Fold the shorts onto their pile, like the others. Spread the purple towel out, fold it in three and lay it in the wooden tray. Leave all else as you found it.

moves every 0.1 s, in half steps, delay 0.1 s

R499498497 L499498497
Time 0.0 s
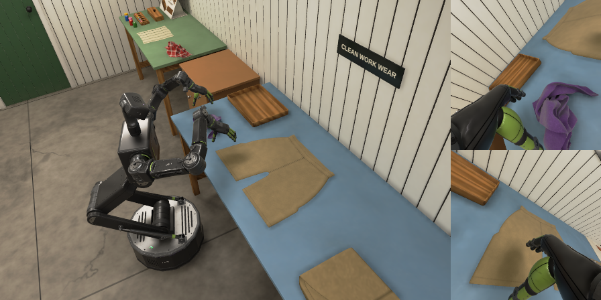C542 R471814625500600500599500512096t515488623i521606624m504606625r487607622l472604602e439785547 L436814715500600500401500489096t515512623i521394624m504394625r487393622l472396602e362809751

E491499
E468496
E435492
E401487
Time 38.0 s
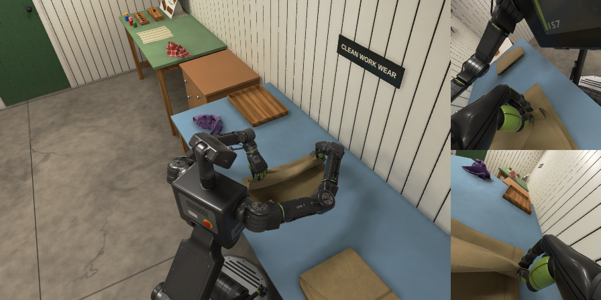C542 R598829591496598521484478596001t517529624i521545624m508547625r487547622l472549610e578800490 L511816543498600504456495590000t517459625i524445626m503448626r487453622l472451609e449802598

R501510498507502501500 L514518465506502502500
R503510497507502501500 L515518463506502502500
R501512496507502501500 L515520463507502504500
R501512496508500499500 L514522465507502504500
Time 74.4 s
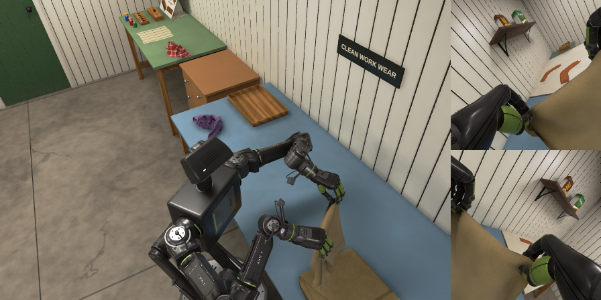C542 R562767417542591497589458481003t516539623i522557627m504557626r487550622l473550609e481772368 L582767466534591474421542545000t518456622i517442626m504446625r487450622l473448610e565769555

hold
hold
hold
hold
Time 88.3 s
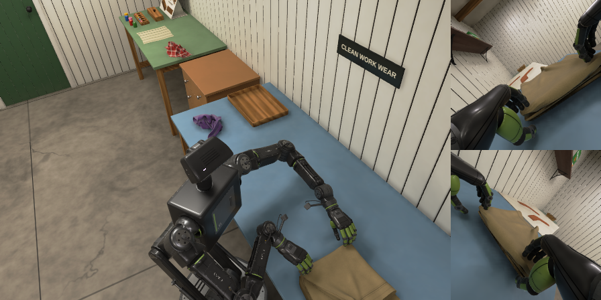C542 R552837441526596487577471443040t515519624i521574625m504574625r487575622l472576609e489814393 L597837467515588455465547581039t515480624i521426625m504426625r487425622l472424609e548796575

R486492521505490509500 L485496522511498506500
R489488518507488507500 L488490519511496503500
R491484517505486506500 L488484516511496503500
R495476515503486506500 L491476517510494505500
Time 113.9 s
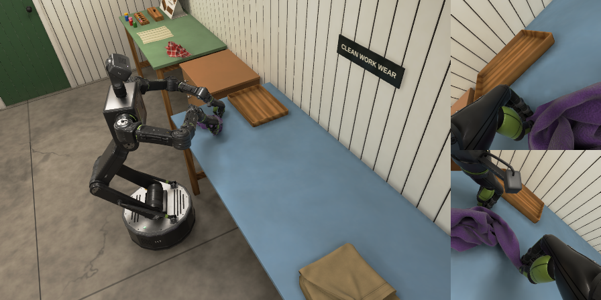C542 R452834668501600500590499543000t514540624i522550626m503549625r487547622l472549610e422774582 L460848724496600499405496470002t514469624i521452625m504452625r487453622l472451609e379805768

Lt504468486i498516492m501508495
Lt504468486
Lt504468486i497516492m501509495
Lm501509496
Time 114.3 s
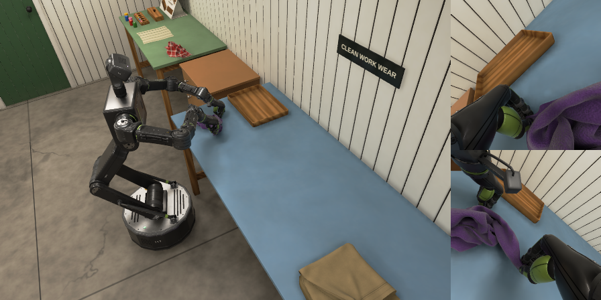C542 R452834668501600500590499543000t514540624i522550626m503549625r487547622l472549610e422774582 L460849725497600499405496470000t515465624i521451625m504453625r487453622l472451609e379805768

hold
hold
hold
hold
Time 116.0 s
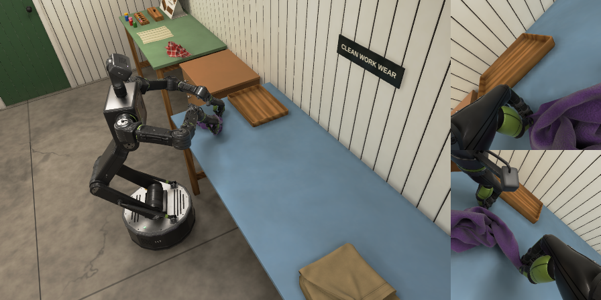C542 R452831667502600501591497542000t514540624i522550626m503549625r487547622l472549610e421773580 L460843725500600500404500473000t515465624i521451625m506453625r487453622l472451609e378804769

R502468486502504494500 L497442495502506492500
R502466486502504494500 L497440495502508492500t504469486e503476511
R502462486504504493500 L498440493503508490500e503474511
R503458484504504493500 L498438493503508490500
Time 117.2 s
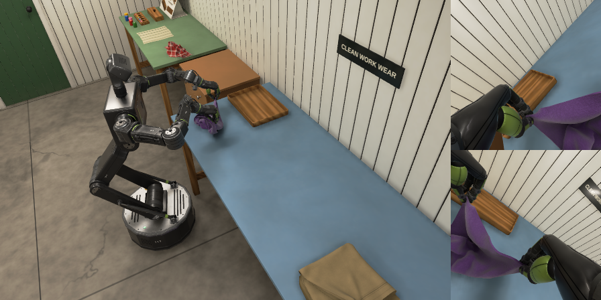C542 R458801655522597508592477533000t515540624i522550625m503549625r487547622l472549610e415759567 L457803715522597502403522490000t516464624i521451625m506453625r487453622l472451609e383791772

R508438475505504489500 L490432476502508488500
R507438477504504487500 L490432478502506486500e514472496
R504438478504504487500 L492432479500504485500
R504440478504504487500 L493434481500504487500
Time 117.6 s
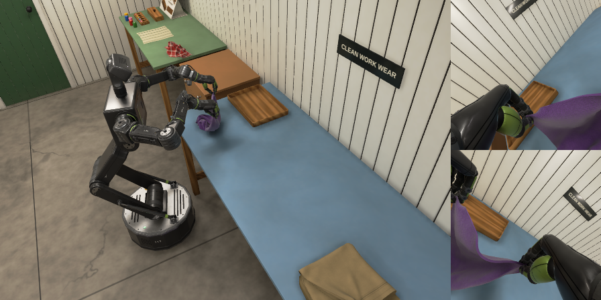C542 R460787650530595510590468529000t515540624i522550625m503549625r487547622l472549610e411755562 L456789710532595502405532495000t516464624i521451625m506454625r487453622l472451609e386785771

R504442478504504487500 L493438483500506487500
R504442480504504487500 L494438484500506485500
R501444482504504487500e485482487 L494440484500504485500
R501448484503504489500e485480487 L494442486500504487500
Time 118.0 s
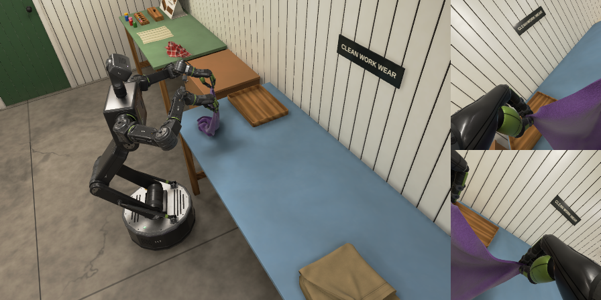C542 R461775646540591512587459526000t515540624i522550625m503549625r487547622l472549610e408752559 L455776707541591500409541499000t516464624i521451625m506454625r487453622l472451609e388781769

R501450484503502490500 L495446488501504490500
R503452484503502490500 L497450491501502490500
R502456486503504490500 L497454491501502490500
R499462489503502490500 L497458491500502492500
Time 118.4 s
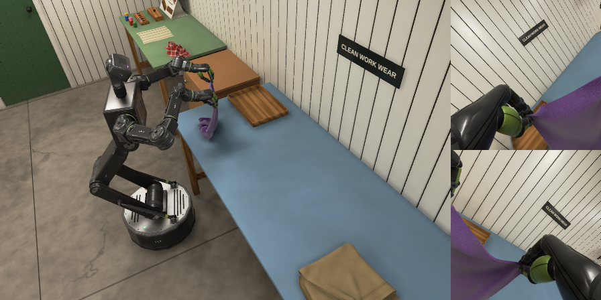C542 R462765642546588512585452523000t515540624i522550625m503549625r487547622l472549610e406749557 L455765704548588500412548501000t516464624i521451625m506454625r487453622l472451609e391776767

R498476493 L497474495499502496500
R499490498501500498500
hold
hold
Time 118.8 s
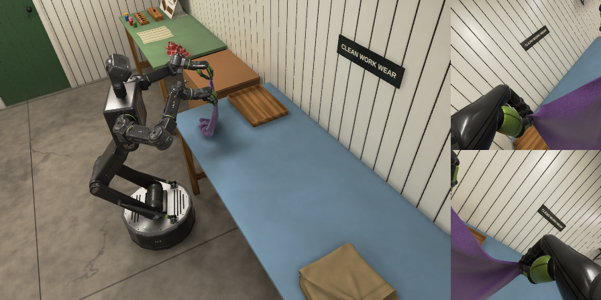C542 R462762641548586513584450522000t515540624i522550625m503549625r487547622l472549610e405749556 L455762704550587499413550502000t516464624i521451625m506454625r487453622l472451609e391775766

hold
L496498499
R496498501 L496498499501500498500
hold
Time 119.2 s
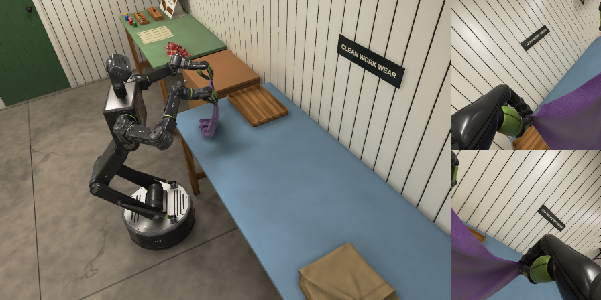C542 R462762642548586513584450522000t515540624i522550625m503549625r487547622l472549610e405749556 L455762704550587499413550502000t516464624i521451625m506454625r487453622l472451609e391775766

hold
hold
hold
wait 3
R498492499 L498492499e496488505
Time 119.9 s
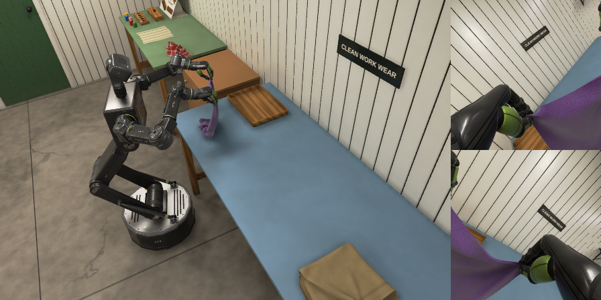C542 R462762642548586513584450522000t515540624i522550625m503549625r487547622l472549610e405749556 L455762704550587499414550502000t516464624i521451625m506454625r487453622l472451609e391775767

R498480499e500478500 L498478499e497476503
R496462499e500462500 L498462501e500464500
R496450501e499452502 L498450501e500454500
R498442501e499450502 L496442499e503448497
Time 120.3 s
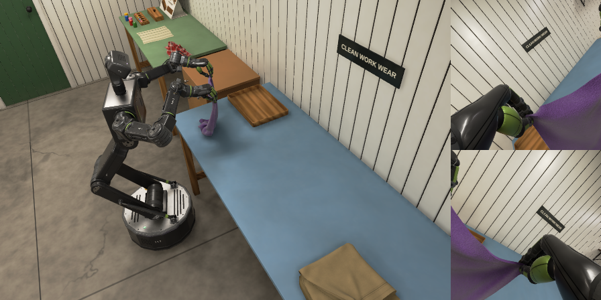C542 R462755642549586513584450522000t515540624i522550625m503549625r487547622l472549610e405741556 L455755704550586499414550502000t516464624i521451625m506454625r487453622l472451609e391768767

R498444499e501452502 L496444499e503450497
R496450499e502456501 L498450499e501456498
R498454499e502456501 L498454499e500456500
R498456499e502456501 L498456499e500458500
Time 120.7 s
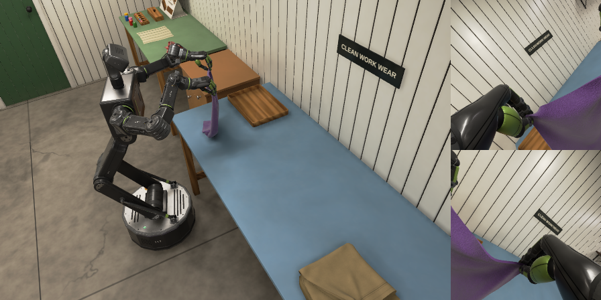C542 R462745642548587513584450522000t515540624i522550625m503549625r487547622l472549610e405731556 L455744704550587499413550502000t516464624i521451625m506454625r487453622l472451609e391757766

R498464499e502460501 L496464501e497462503
R496480501e502476501 L496480501e497478503
hold
hold
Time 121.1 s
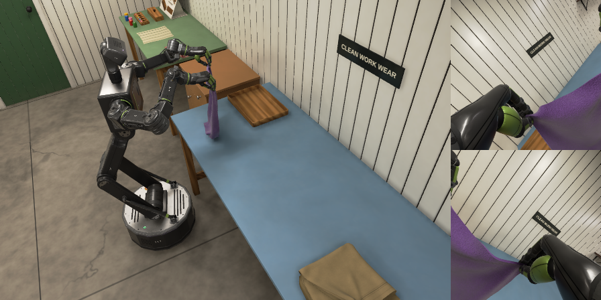C542 R462740642548587513584450522000t515540624i522550625m503549625r487547622l472549610e405726556 L455740704550587499413550502000t516464624i521451625m506454625r487453622l472451609e391752767

hold
hold
R498496499
hold
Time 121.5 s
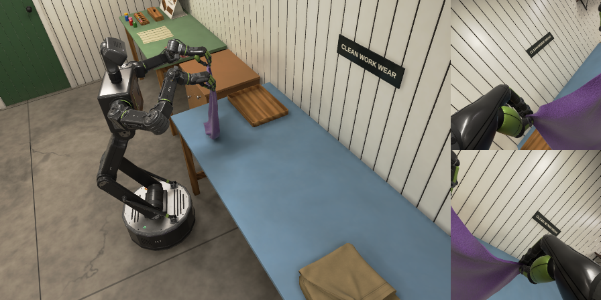C542 R462740642548586513584450522000t515540624i522550625m503549625r487547622l472549610e405726556 L455740704550587499414550502000t516464624i521451625m506454625r487453622l472451609e391752767

L498496499
R500486500501500496500 L500486500499500498500
R504470499502500492500 L504470501500500492500
R507454498503500489500 L507454504500500487500
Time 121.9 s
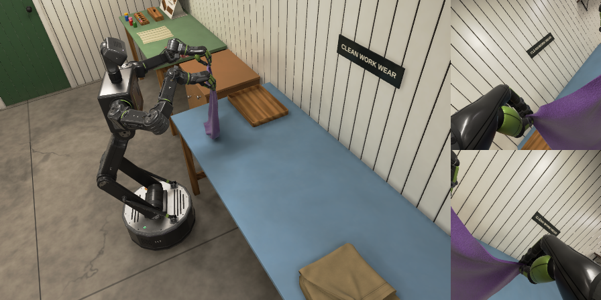C542 R463737642551585514582448522000t515540624i522550625m503549625r487547622l472549610e405725556 L456737704552585499415552502000t516464624i521451625m506454625r487453622l472451609e391751767

R509446498505500485500 L509446505500500485500
R513440500505500483500 L511440505499500483500
R515436500505500483500 L511438503499500481500
R513436500505500483500e496484505 L513436504499500481500
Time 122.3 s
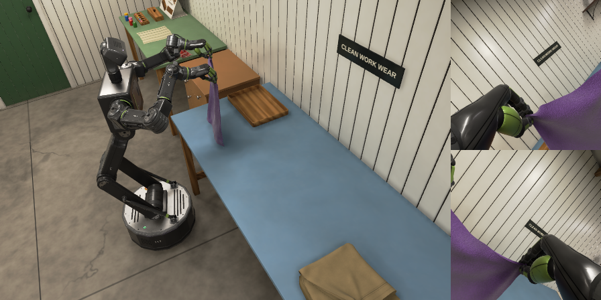C542 R467725642560578516576438520000t514540624i522550625m503549625r487547622l472549610e404724556 L459725705562578499422562501000t516464624i521451625m506454625r487453622l472451609e392748766

R513434500506500481500 L513436504499500481500
R513438500503500482500 L511436505499500481500
R513440500505500483500 L509440505499500483500
R511446499505500485500 L509446505501500484500
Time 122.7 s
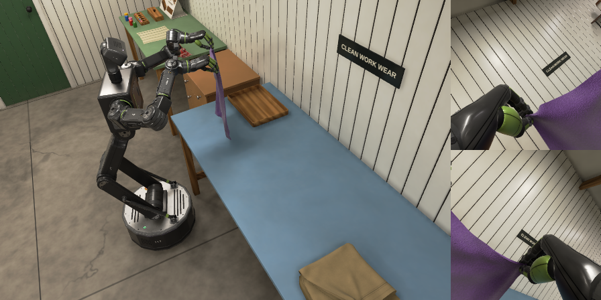C542 R470712642569569519567428518000t514540624i522549625m503549625r487547622l472549610e404721557 L462712706572570498430572501000t516463624i521450625m506455624r487453622l472451609e393744764

R508452500504500487500 L510454503500500485500e501486498
R504466499503500490500 L506468502499500489500
R500484500 L499484502
hold
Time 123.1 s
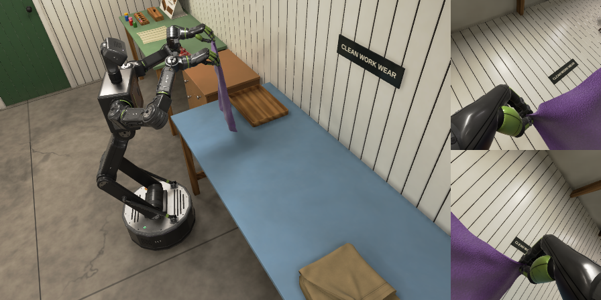C542 R472705641574564520562424516000t514540624i522549625m503549625r487547622l472549610e404720558 L464705706577564498436577501000t516463624i521450625m506455624r487453622l472451609e393742764

hold
hold
hold
hold
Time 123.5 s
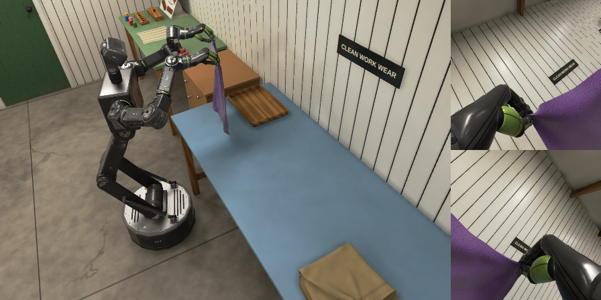C542 R472705642574564520562423516000t514540624i522549625m503549625r487547622l472549610e404720558 L464705706577564498436577501000t516463624i521450625m506455624r487453622l472451609e393742764

L496498501
hold
hold
hold
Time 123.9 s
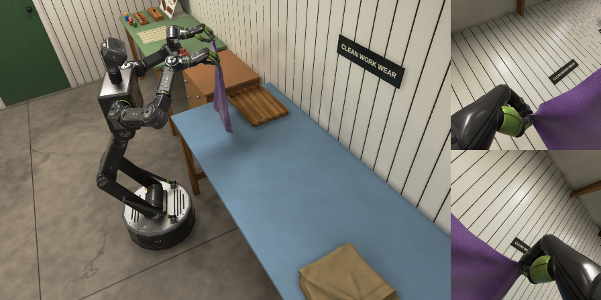C542 R472705642574564520562423516000t514540624i522549625m503549625r487547622l472549610e404720558 L464705706577564498436577501000t516463624i521450625m506455624r487453622l472451609e393742764

hold
hold
hold
hold
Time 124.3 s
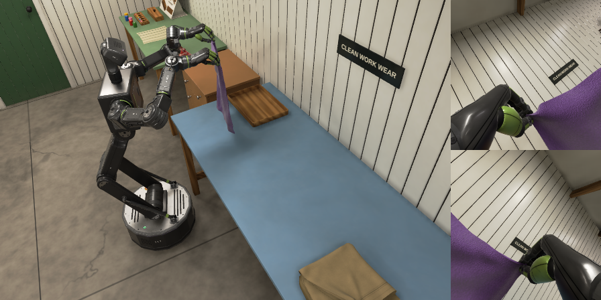C542 R472705642574564520562424516000t514540624i522549625m503549625r487547622l472549610e404720558 L464705706577564498436577501000t516463624i521450625m506455624r487453622l472451609e393742764

hold
hold
hold
hold
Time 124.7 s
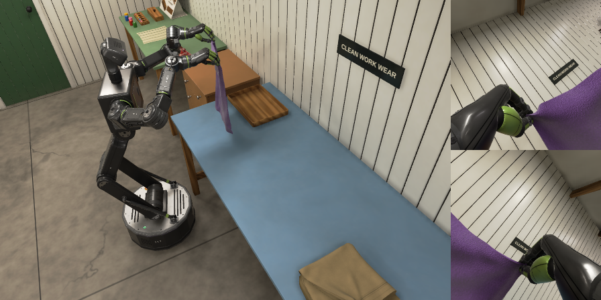C542 R472705642574564520562424516000t514540624i522549625m503549625r487547622l472549610e404720558 L464705706577564498436577501000t516463624i521450625m506455624r487453622l472451609e393742764

hold
hold
hold
hold
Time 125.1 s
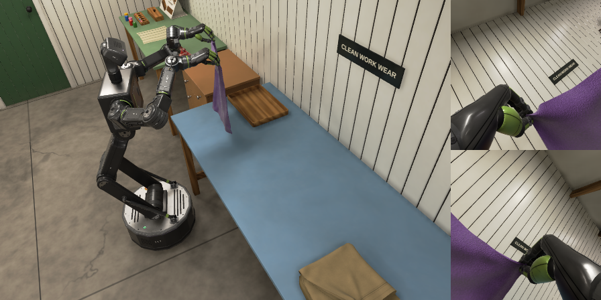C542 R472705642574564520562424516000t514540624i522549625m503549625r487547622l472549610e404720558 L464705706577564498436577501000t516463624i521450625m506455624r487453622l472451609e393742764

hold
hold
hold
hold
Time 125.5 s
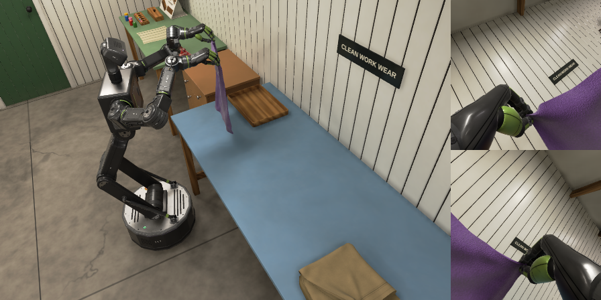C542 R472705642574564520562424516000t514540624i522549625m503549625r487547622l472549610e404720558 L464705706577564498436577501000t516463624i521450625m506455624r487453622l472451609e393742764

hold
hold
hold
hold
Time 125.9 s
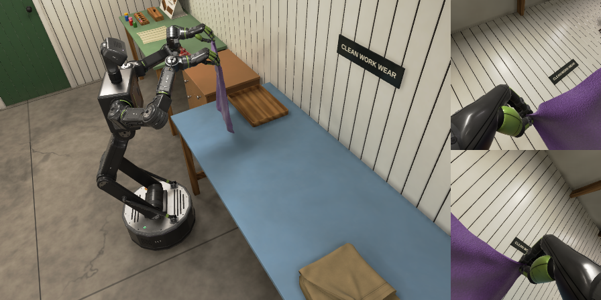C542 R472705642574564520562424516000t514540624i522549625m503549625r487547622l472549610e404720558 L464705706577564498436577501000t516463624i521450625m506455624r487453622l472451609e393742764

hold
hold
hold
hold
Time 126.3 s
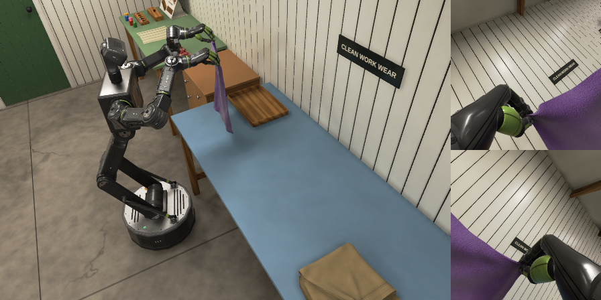C542 R472705642574564520562424516000t514540624i522549625m503549625r487547622l472549610e404720558 L464705706577564498436577501000t516463624i521450625m506455624r487453622l472451609e393742764

hold
hold
hold
hold
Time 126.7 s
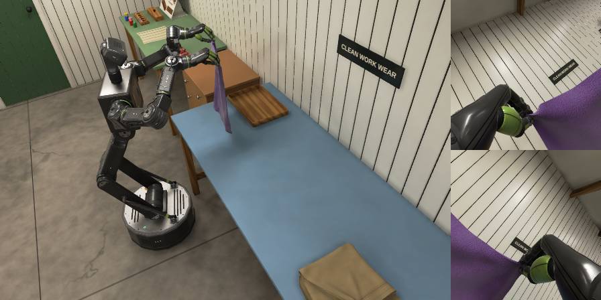C542 R472705642574564520562424516000t514540624i522549625m503549625r487547622l472549610e404720558 L464705706577564498436577501000t516463624i521450625m506455624r487453622l472451609e393742764

hold
hold
hold
hold
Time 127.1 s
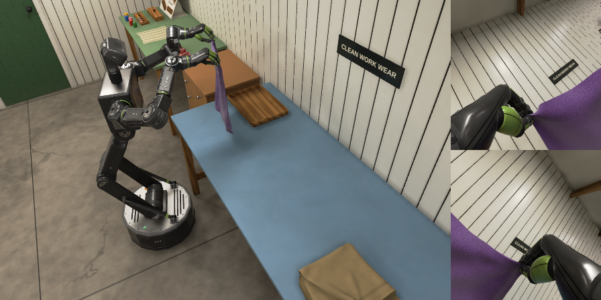C542 R472705642574564520562424516000t514540624i522549625m503549625r487547622l472549610e404720558 L464705706577564498436577501000t516463624i521450625m506455624r487453622l472451609e393742764

hold
hold
hold
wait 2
B501497501
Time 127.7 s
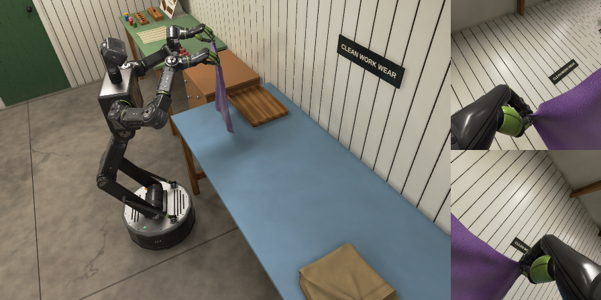C542 R472705642574564520562424516000t514540624i522549625m503549625r487547622l472549610e404720558 L464705706577564498436577501000t516463624i521450625m506455624r487453622l472451609e393742764

B502491504
B504483507
B507475511
B509468514
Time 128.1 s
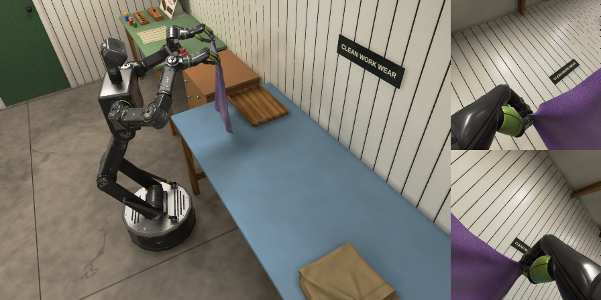C542 R474704640574564521562423518000t514540624i522549625m503549625r487547622l472549610e408720553 L465705705577564499436577500000t516463624i521450625m506455624r487453622l472451609e394742759

B511461516
B512455518
B514450521
B515446524
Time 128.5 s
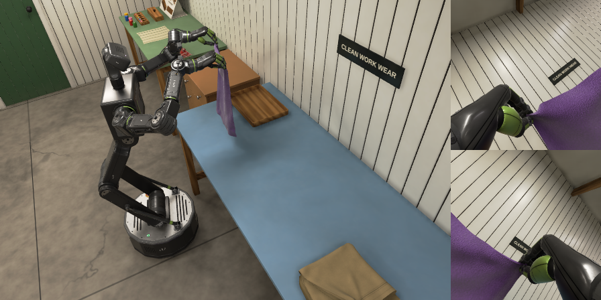C542 R482705630572564525561424520000t514540624i522549625m503549625r487547622l472549610e422720540 L470705694576564503436577497000t516463624i521450625m506455624r487453622l472451609e396742744

B517442525
B517439526
B518437527
B518436528
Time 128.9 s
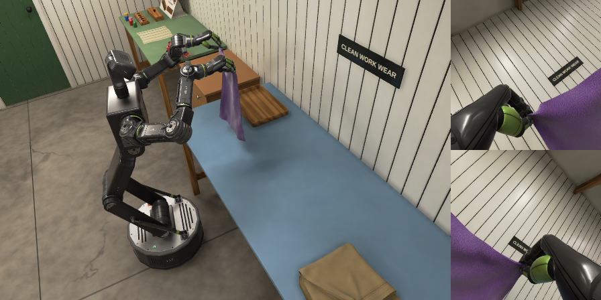C542 R494705618570564530559424525000t514540624i522549625m503549625r487547622l472549610e441720523 L477705681576564509436577492000t516463624i521450625m506456624r487453622l472451609e399742725

B518436527
B518438526
B518439526
B517442525
